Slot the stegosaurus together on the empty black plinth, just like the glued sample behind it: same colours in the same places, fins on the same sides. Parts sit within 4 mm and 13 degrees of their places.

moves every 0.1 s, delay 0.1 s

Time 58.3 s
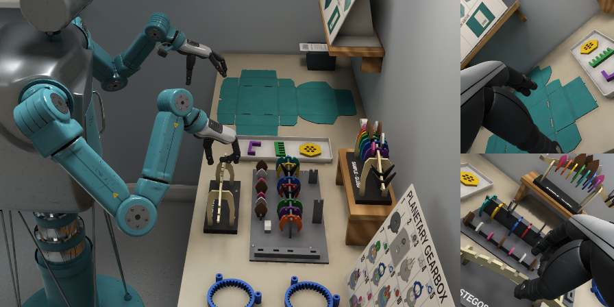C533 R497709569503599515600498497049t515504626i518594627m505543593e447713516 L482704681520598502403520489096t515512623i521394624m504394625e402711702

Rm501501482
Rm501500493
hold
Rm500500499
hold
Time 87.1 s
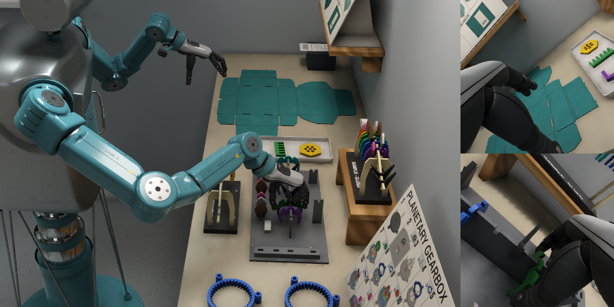C533 R541737559509600499599491495042t515507625i515584626m506544573e460694508 L482704681520598502403520489096t515512623i521394624m504394625e402711702

R499495500t501513499i501487499m500500497
R499489500i501487499m500500497
R500480500m500500497
R499474500m500500497
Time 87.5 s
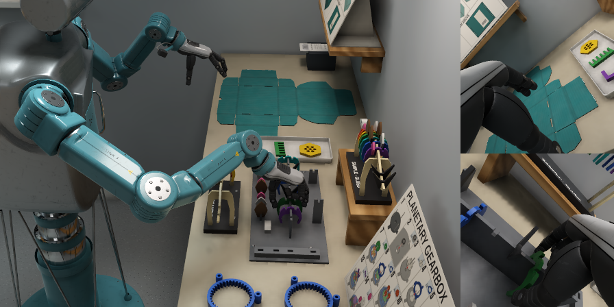C533 R541733559509600499599491495041t515508624i515583626m506544569e460692508 L482704681520598502403520489096t515512623i521394624m504394625e402711702

R492465502
R483460505m500500497
R470464509e501490490
R461471511m500500497
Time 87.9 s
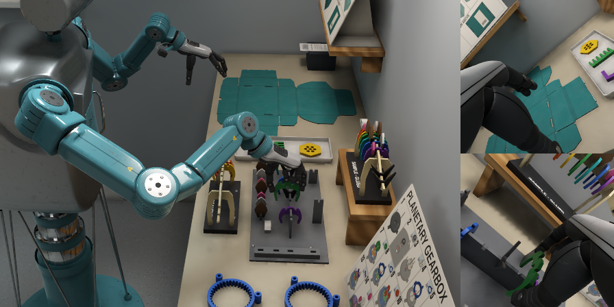C533 R534718561510600499599490495041t516508624i515583626m506544565e461688505 L482704681520598502403520489096t515512623i521394624m504394625e402711702

R456475512500500501500
R455476512
R455477512m500501499
R455477512
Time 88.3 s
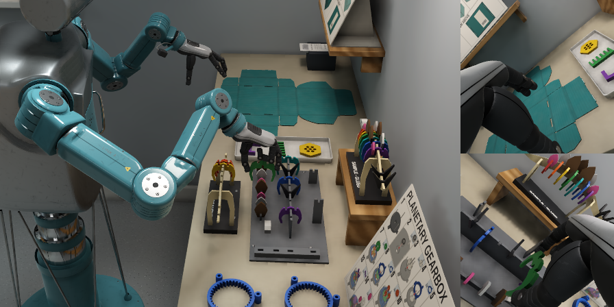C533 R518708565509600500599491495041t516508624i515583626m506544563e461688503 L482704681520598502403520489096t515512623i521394624m504394625e402711702

R454481513e505496507
R455490513e507489504
R467513510e503490496
R482533505e496502493
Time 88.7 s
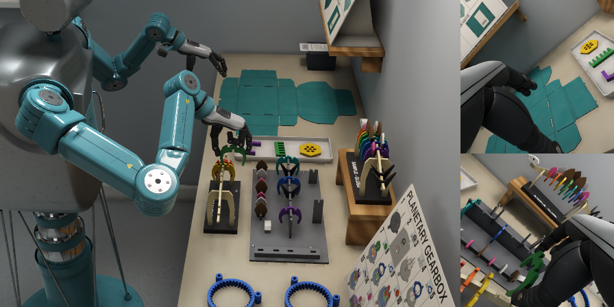C533 R500702571510600500599490495041t516508624i515583626m506545563e463684504 L482704681520598502403520489096t515512623i521394624m504394625e402711702

R493536502e493511494
R497526501e493511496
R500513501e496505498
R500505500
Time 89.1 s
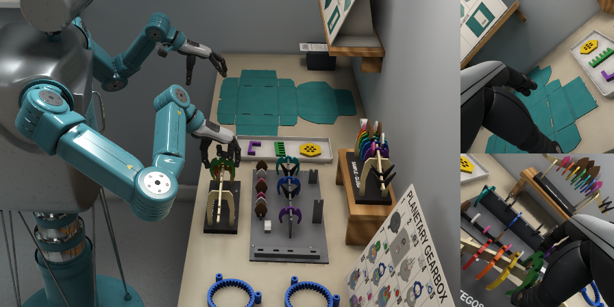C533 R496715572509600499600491495041t516508624i515583626m506545563e460688503 L482704681520598502403520489096t515512623i521394624m504394625e402711702

hold
hold
hold
R500501500500500498500
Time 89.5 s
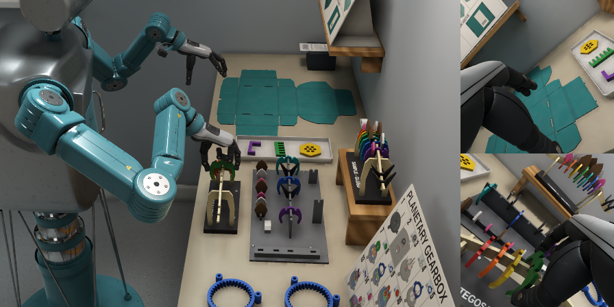C533 R496716572509600499600491495041t516508624i515583626m506545563e460688502 L482704681520598502403520489096t515512623i521394624m504394625e402711702

R501502500499500497500
R501504500
R500505500
R500507500
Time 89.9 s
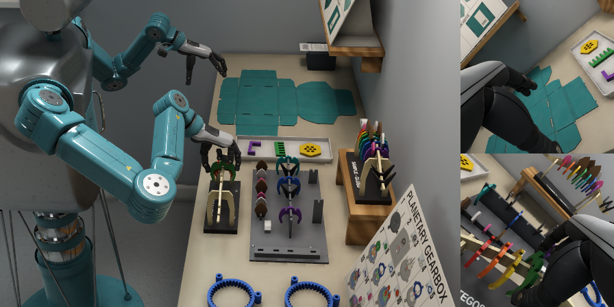C533 R497717572511599499599489495041t516508624i515583626m506545563e460689502 L482704681520598502403520489096t515512623i521394624m504394625e402711702

R500507500
R500506500
R500505500
R500504500
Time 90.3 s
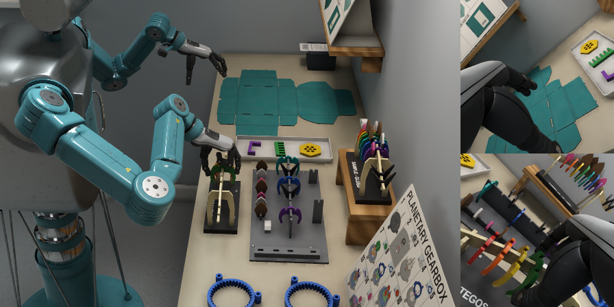C533 R497720572511599499599489495041t516508624i515583626m506545563e459690502 L482704681520598502403520489096t515512623i521394624m504394625e402711702

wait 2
Rt500509500i501490499
Rt500503500i500497500
Rt500499500i500501500
Rt500499500i500501500
R500500500t500498500i500502500
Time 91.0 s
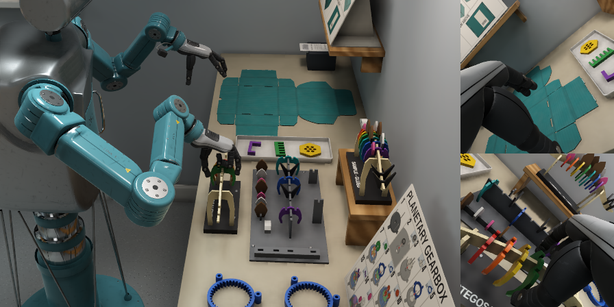C533 R497720572511599499599489495043t515506624i515585626m506545563e459690502 L482704681520598502403520489096t515512623i521394624m504394625e402711702

Rt500498500i500502500
Rt500494500i500506500m500500502
Rt500495500i500506500m500499506
Rt500497500
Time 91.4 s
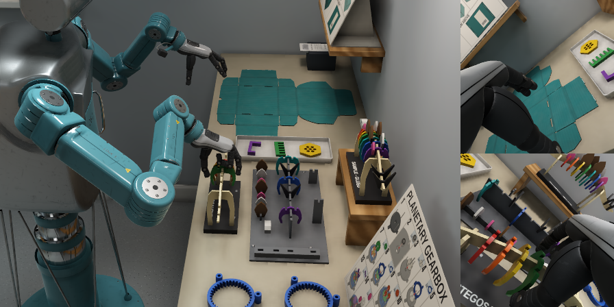C533 R497720572511599499599489495050t515502624i515590626m506545564e459690502 L482704681520598502403520489096t515512623i521394624m504394625e402711702

Rm500500506
R500498500m500500506
R500491500
R501482501m500500503
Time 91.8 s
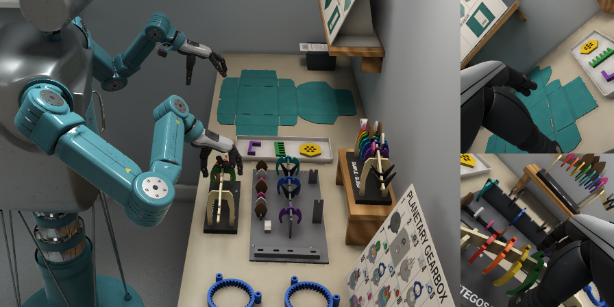C533 R497720572511599499599489495052t515501624i515592626m506544572e459690502 L482704681520598502403520489096t515512623i521394624m504394625e402711702

R507471506
R515466512t500498500i500503500
R525481522e516486524
R534501529500500501500t500498500
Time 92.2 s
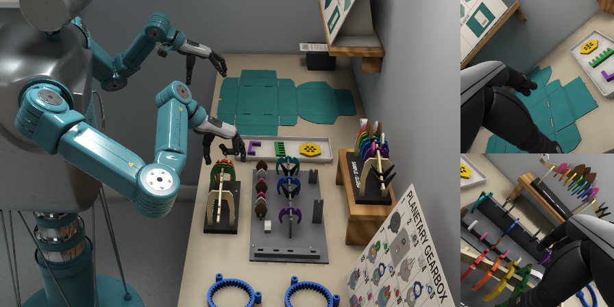C533 R503708577511599499599489495055t515499624i515595626m506544574e465684509 L482704681520598502403520489096t515512623i521394624m504394625e402711702

R538514533
R539518533501500500500
R539520533
R539520533
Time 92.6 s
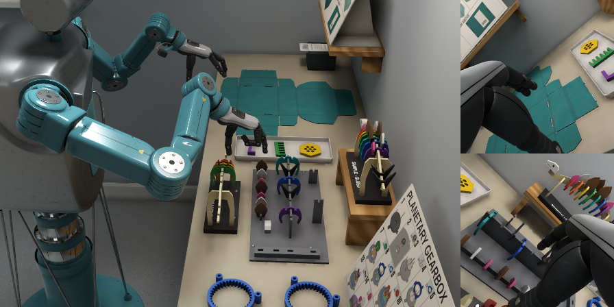C533 R519714590509600499599491495056t515498624i515595626m506544574e468685523 L482704681520598502403520489096t515512623i521394624m504394625e402711702

R539520533501500500500
R539520533e502493542
R538520532
R536519530
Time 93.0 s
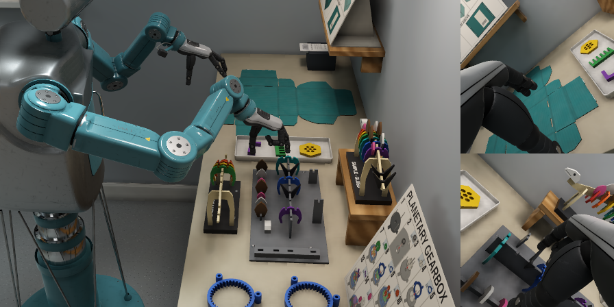C533 R534721602508600499600492495056t515498624i515595626m506544574e470682541 L482704681520598502403520489096t515512623i521394624m504394625e402711702

R526518522e496490540
R515515513e497490525
R507509505e499495511
hold
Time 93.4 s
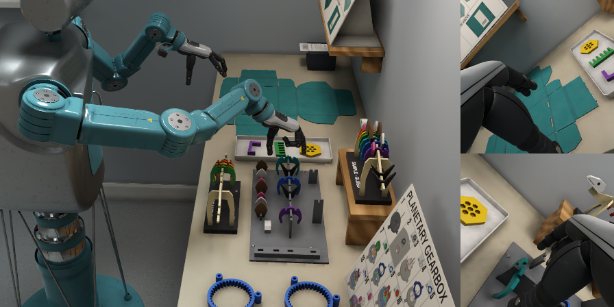C533 R543728610509600499599491495056t515498624i515595626m506544574e468678554 L482704681520598502403520489096t515512623i521394624m504394625e402711702

R501501500500500500500
hold
hold
hold
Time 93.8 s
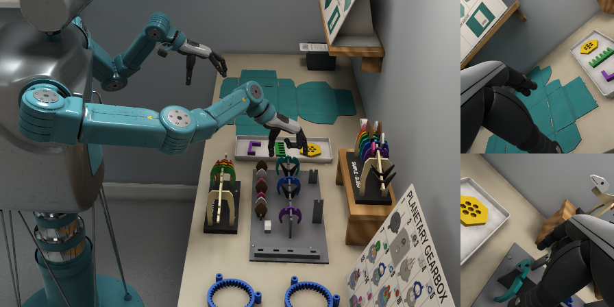C533 R543729610509600499599491495056t515498624i515595626m506544574e468678554 L482704681520598502403520489096t515512623i521394624m504394625e402711702

R500508500
R500516501e499501502
R500521501e498500504
R500519500e498500504
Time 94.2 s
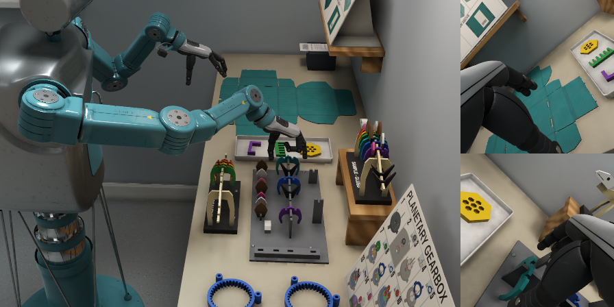C533 R544734610509600499599491495056t515498624i515595626m506544574e468679555 L482704681520598502403520489096t515512623i521394624m504394625e402711702

R499511500
R500504500501500500500
hold
Rt500503500i500498500
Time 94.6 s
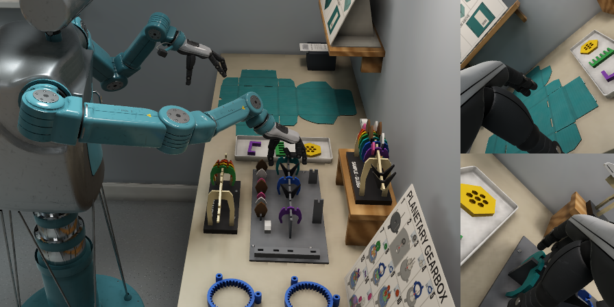C533 R544737610509600500599491495056t515498624i515595626m506544574e467679556 L482704681520598502403520489096t515512623i521394624m504394625e402711702

Rt500508500i500492500
Rt500512500i500489500
Rt500501500i500499500
Rt500505500i500496500m500500499
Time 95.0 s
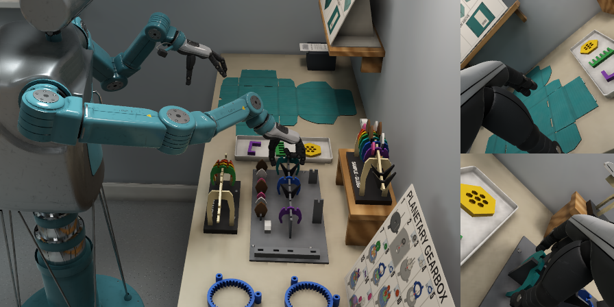C533 R543737610509600500599491495044t515506625i515587626m506544573e468679556 L482704681520598502403520489096t515512623i521394624m504394625e402711702

Rt500509500i501492500m500500497
R500499500t500514500i501487500
R500494500m500500497
R500487500t501514499i501487499m500500497
R500478500m500500497
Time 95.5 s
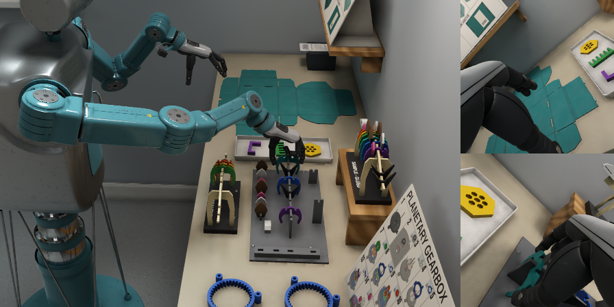C533 R543734610509600500599491495042t515508625i515586626m506544570e468678555 L482704681520598502403520489096t515512623i521394624m504394625e402711702

R499471498m500500497
R491464491m500500497
R481462482
R472467472m500500497e510489450
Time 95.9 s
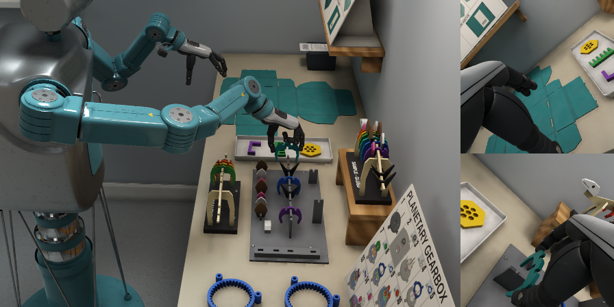C533 R540720606509600500599491495041t515508624i515586625m506544566e472674545 L482704681520598502403520489096t515512623i521394624m504394625e402711702

R466475466
R462480464
R462480464m500501498
R462480464
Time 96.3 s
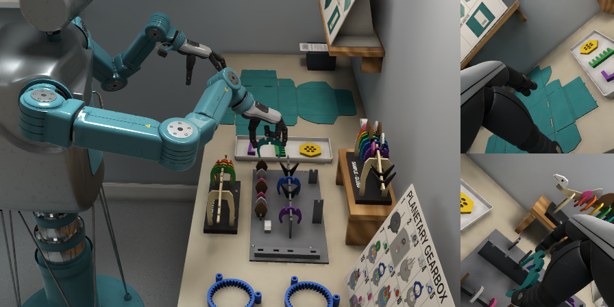C533 R524710592510600501599490495041t515508624i515586625m506544564e472671523 L482704681520598502403520489096t515512623i521394624m504394625e402711702

R462480463e494492459
R462480463e492490461
R462481464e490491463
R462486464e488494464
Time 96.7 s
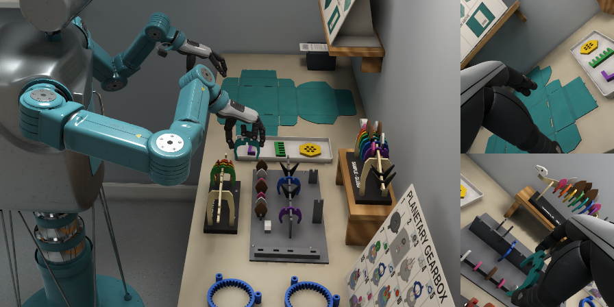C533 R506701576510600501599490495042t515508624i515586625m506545563e468668506 L482704681520598502403520489096t515512623i521394624m504394625e402711702

R464494465
R474517474
R485537486
R494539495499500501500
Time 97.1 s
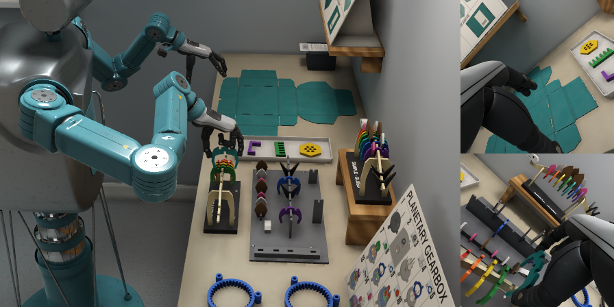C533 R496710567509600500599491495042t515508624i515586625m506545563e462672495 L482704681520598502403520489096t515512623i521394624m504394625e402711702

R498529499
R500515499
R500505499
hold
